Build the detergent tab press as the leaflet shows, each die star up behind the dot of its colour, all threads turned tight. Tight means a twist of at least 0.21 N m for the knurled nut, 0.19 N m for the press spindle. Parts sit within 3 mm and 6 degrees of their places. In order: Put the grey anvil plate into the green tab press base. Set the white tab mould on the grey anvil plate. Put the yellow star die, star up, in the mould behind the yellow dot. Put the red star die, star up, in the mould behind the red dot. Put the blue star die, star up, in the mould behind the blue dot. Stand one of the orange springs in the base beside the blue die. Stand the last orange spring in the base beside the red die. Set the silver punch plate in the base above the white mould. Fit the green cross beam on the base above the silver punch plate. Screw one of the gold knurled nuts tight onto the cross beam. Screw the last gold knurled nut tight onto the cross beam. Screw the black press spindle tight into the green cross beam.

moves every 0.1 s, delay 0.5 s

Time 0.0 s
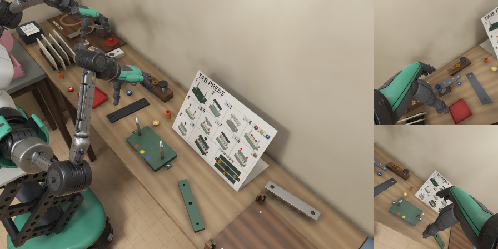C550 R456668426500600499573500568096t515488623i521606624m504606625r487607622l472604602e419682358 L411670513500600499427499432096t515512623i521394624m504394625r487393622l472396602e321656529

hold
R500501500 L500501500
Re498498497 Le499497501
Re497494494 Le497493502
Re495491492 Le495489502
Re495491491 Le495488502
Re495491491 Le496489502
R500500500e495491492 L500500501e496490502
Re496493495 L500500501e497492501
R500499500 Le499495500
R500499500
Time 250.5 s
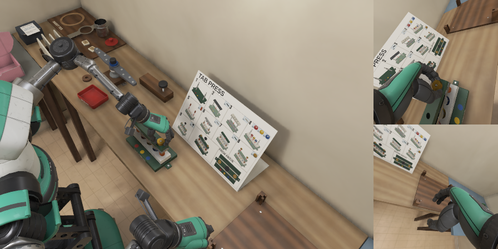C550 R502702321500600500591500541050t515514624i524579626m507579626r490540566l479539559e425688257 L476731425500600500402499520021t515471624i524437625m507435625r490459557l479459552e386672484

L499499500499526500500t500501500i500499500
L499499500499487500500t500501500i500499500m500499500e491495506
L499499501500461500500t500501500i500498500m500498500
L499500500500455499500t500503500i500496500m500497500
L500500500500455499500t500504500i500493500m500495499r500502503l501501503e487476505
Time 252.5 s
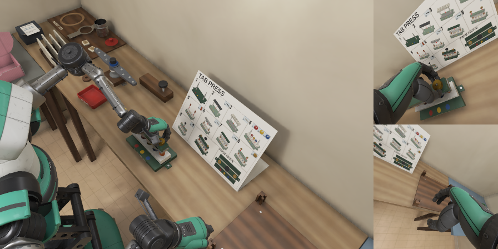C550 R502702321500600500591500541050t515514624i524579626m507579626r490540566l479539559e425688257 L476731425501600500432500427022t513471624i524434625m506435624r490460564l479460558e401667469

L499500500500555500500l500499498
L500499500500545500500i498511497m500507498r500499498l500499498e476509522
L500499499500523499500t502479493i497513497m500508498r500499498l500499498
Lt500479493i498512496
L500500498500501500500i498513496r500499499
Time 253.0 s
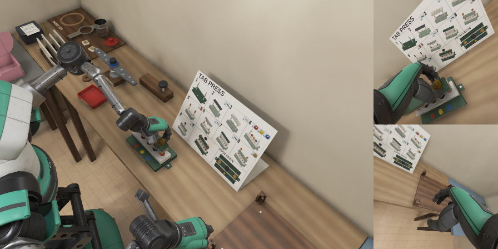C550 R502702321500600500591500541050t515514624i524579626m507579626r490540566l479539559e425688257 L476731425500600500413500451021t514471624i524434625m506436624r490460559l479460554e395669477

Lt500475491i498514495m500508496r500498499
Lt501472489i498515495m500510495
L499500498500508501500t501471489i498516495
L499500498500525501500m500510496
L500500498500537501500
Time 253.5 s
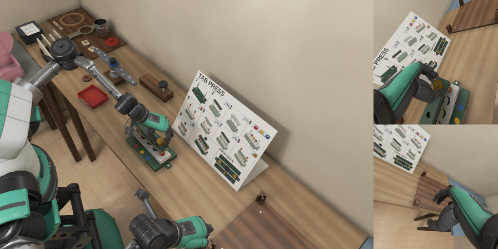C550 R502701321500600500591500541050t515514624i524579626m507579626r490540566l479539559e425688257 L476731426501600500400501500021t516471624i524434626m506436625r490459556l478458551e388672483

L500499498499528500500
hold
Lt498472489
hold
L499500497500502500500
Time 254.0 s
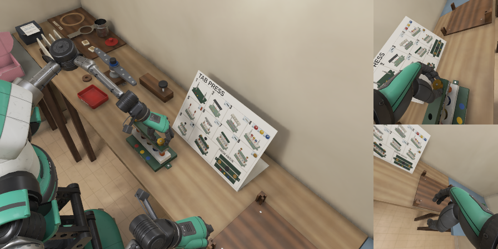C550 R502701321500600500591500541050t515514624i524579626m507579626r490540566l479539559e425688257 L476731426500600501403500524020t516470624i525434625m506436624r490457556l478458551e386675485

L499500497500511501500
L499499497500521501500t497472488
L499499497500517500500e502506500
L499499497500508500500t495472489
hold
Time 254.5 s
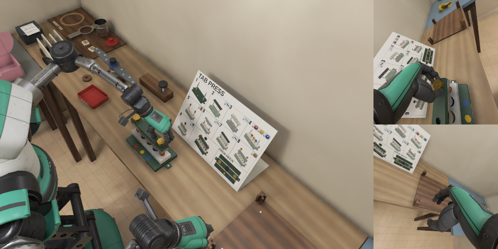C550 R502701322500600500591500541050t515514624i524579626m507579626r490540566l479539559e425688257 L476731426501600500409501540020t518470624i524434625m505437624r490457556l478458551e386677486

hold
L498500497500512501500
L498499497500522501500t493472489
L498499496500518501500
hold
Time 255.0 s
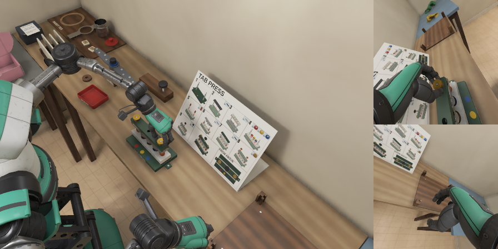C550 R502701322500600499591500541050t515514624i524579626m507579626r490540566l479539559e425688257 L477731426501600500418501558019t519470624i524434625m505437624r490457556l478458551e386679486

Lt491472489
L499500499500501500500
hold
L500499500500505500500i498512496
L501499500501523501500e512515493
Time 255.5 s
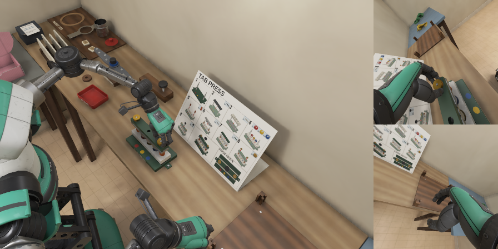C550 R502701321500600500591500541050t515514624i524579626m507579626r490540566l479539559e425688257 L476731426500600500432500573019t518470624i524436625m505436625r490457556l478458551e388682485

L501499500501540501500
L501499500499532500500t491472488
hold
Lt486473488m501513495
hold
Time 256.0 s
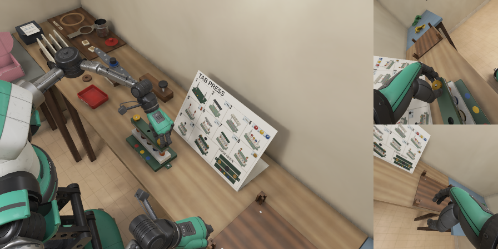C550 R502701321500600500591500541050t515514624i524579626m507579626r490540566l479539559e425688257 L476731425500600500443500582020t518470624i524436625m505435625r490457556l478458551e390685484

L501499500501503500500
L501499500501513500500
L504499502500521500500i499507497
L505499502500516500500
L506499501500507499500
